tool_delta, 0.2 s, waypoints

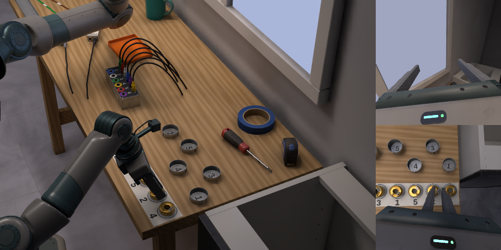R -77 1161 1157, 37 92 12, 30 1 -95, 20. L 3 756 1563, 95 7 -30, -29 -11 -95, 128. Camera 2016, 0 63 78, 100 0 0

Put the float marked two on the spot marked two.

R504500486500500500500 L500500500500500500500
